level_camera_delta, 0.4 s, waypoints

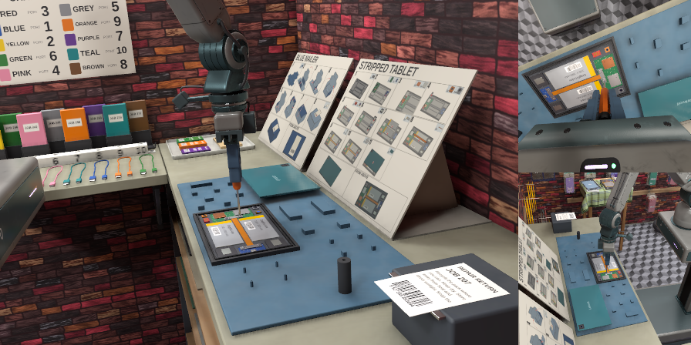R -64 264 915, 0 100 0, 2 0 100, 15. Base. Camera 359, -2 28 96, 100 8 0

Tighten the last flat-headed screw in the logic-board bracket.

R499508499500508500485 B500500500
